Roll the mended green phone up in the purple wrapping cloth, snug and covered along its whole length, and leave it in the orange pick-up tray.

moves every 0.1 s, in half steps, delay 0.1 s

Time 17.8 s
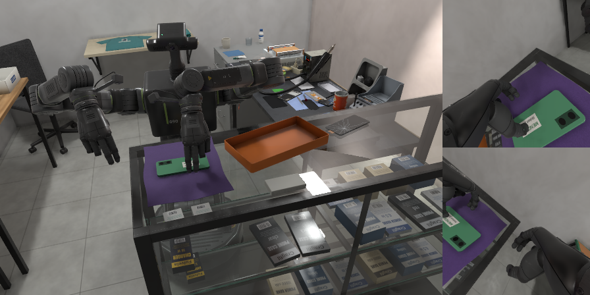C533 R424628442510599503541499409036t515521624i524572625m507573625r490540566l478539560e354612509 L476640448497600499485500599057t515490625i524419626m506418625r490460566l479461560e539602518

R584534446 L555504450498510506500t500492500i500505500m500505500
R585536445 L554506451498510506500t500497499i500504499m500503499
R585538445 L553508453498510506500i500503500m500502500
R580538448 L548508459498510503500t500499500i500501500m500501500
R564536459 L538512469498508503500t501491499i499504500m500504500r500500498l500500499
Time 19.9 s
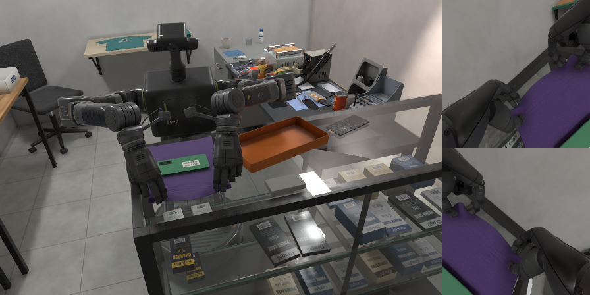C533 R454646422510599503541499409019t515529624i524563626m506564625r490540566l478539560e381616494 L495646431490599498498502600020t515472624i524437625m506437625r490460566l478461560e549613517

R497502510t500503500i500494499m500496500 L497500510t500497501i500505500m500504501
R498500509t500503500i500494499m500496500 L498500509i500505500m500504501
R498500509t500503501i500495500m500496501 L498500509t500497501i500506500m500504501
R497500510t500503500m500496500 L498502512t500495500i500506500m500505500
Rt500504500i500496500m500496500 Lt500494500i500506500m500506500
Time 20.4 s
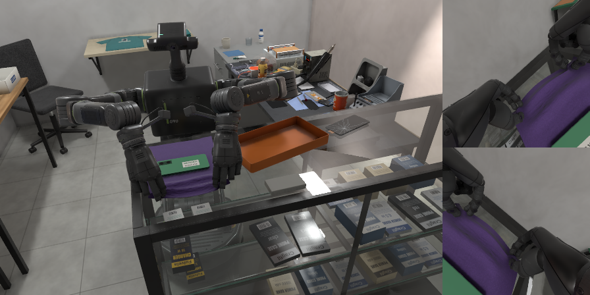C533 R454646424510599503541498409006t515534624i524554625m506558625r490540566l478539560e380615494 L495646433490599498498502600009t515467625i524445626m506443626r490460566l478461560e550612518

R497502508t500505500i500495499m500495500 L498502509t500494500i500507499m500505500
Ri500495499 Lt500494500m500505500
Rt500505500i499495499m500495500 Lt500493499m500506499
R499500504t500507500m500495500 L500502503t500491499
R499496504t500504500m500494500 L500498503m500502499
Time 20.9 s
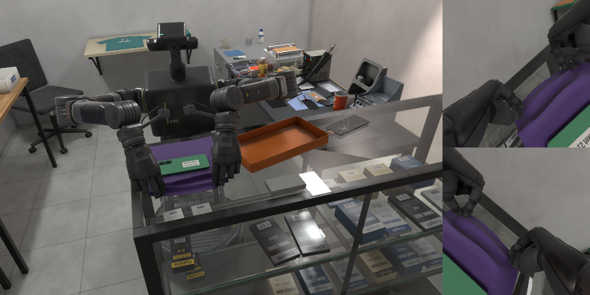C533 R454645425510599502541498409000t515538625i525551626m507553626r490540566l478539560e379615495 L494645434490599498498502600000t515462625i524452625m506449626r490460566l478461560e550612519

R498490506t500508497m499497498 L499490507t501489496i498502499m500505497r500500499l501500499
R497480510t501516494i498492497m499493496r500500498l501500498 L498480512t501482493i497506498m499509495r500500497l501500497
R496468517t502524491i496489496m499490494r500500497 L496466517t502478491i497508497m499513494
R496456525t502525490i496489495m499489494r500500497l501500497 L496458525r500500497l501500497
R495464522t502524491r500500497 L495462522r500500497l501500497
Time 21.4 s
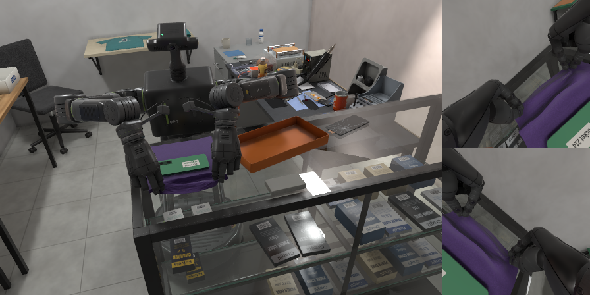C533 R453642426510599503541499409000t515538625i524549625m507551626r490540564l479539558e378614496 L494642436490599498498501600000t515459625i523453625m507448626r490460564l479461558e551611519

R497478513r500500497l501500497 L497478513t501481492m497511494r500500497
Rr500500497 Lt500486496i499504499m497509496r500500497l500500498
Rr500500497l500500498 Lt500488496i499503499m497508496r500500497l500500498
Rr500500497l500500498 Ll500500498
Rl500500498 Lr500499498l500499498
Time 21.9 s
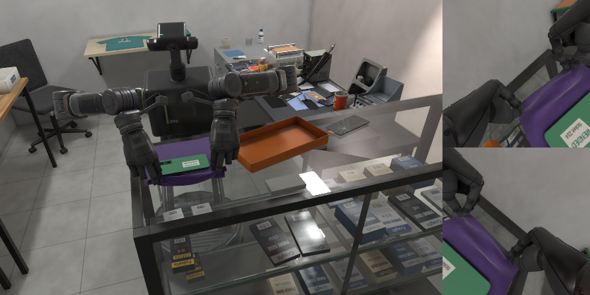C533 R453638429510599503541499409000t515539625i524548625m508551626r491540560l479539554e378612497 L493638438490599498498502600000t516460626i524453625m508449627r491460560l479461554e551609521

Rr500501498l500501498
Lr499499499
R498496506 L499496504r499499499l500499499
R493486528r499501499l500501499 L494486526
R487474551 L487472551r500499499l500499499e512480520
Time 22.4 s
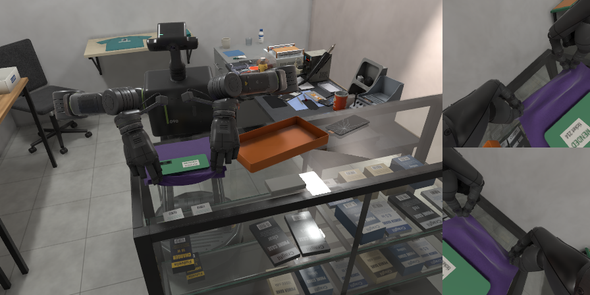C533 R453638429510599503541499409000t515539625i524548625m508551626r491540557l479540552e377612497 L493638438490599498498502600000t516460625i524453625m507449627r490459557l479460552e551609521

R484466569r499501499l500501499 L484466569r500498499e516472528
R483468573r500502499 L483470573
R483484573e459486526 L483486573
R484504569e456492526 L482502570
R483522563 L485520564
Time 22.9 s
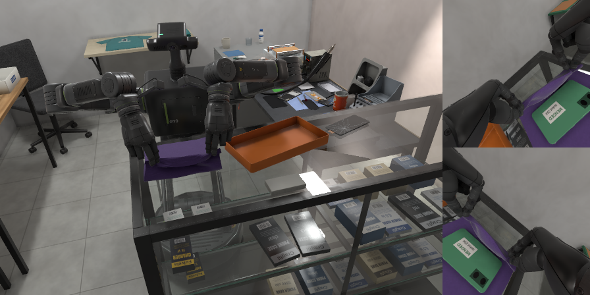C533 R449632444510599502541498409000t515539625i524548625m508551626r490543556l478542551e368608502 L490632453490599498498502600000t516460625i524453625m507449627r490457556l478459551e555604527

R485532557 L485532557
R489538543 L489540543
R494540531 L492542529
R498528516 L498528516
hold
